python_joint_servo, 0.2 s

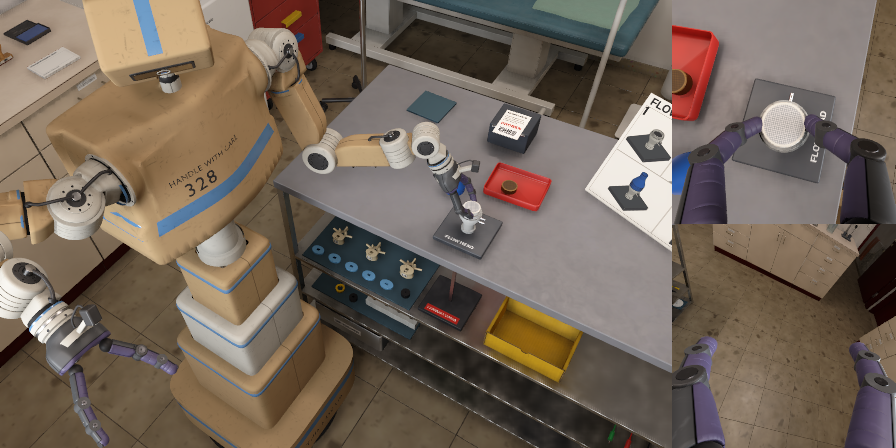R joints 57 126 -39 144 -38 -7 -163, 356 -464 1251, 87 -2 -50, 17 -92 34, 126, tips 0 -74 146, 0 74 147. L joints 16 3 15 98 13 -80 77, 490 422 906, 52 16 -84, 29 -96 0, 37, tips 0 27 146, 0 -27 146. Torso joints 584. Base. Camera 837 -569 2042, -41 51 -76, 82 57 -6
right.servo_j([0.999, 2.198, -0.672, 2.511, -0.658, -0.117, -2.851])
right.gripper.move(0.126)
right.move_thumb(0.000, -0.074, 0.146)
right.move_index(0.000, 0.074, 0.147)
left.servo_j([0.274, 0.044, 0.266, 1.711, 0.233, -1.401, 1.349])
left.gripper.move(0.037)
left.move_thumb(0.000, 0.027, 0.146)
left.move_index(0.000, -0.027, 0.146)
torso.move(0.584)
base.move(0.000, 0.000, 0.000)

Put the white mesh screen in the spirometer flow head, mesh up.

right.servo_j([0.998, 2.198, -0.671, 2.512, -0.658, -0.117, -2.850])
left.servo_j([0.271, 0.053, 0.249, 1.713, 0.246, -1.402, 1.362])
left.gripper.move(0.039)
left.move_thumb(0.000, 0.029, 0.146)
left.move_index(0.000, -0.029, 0.146)
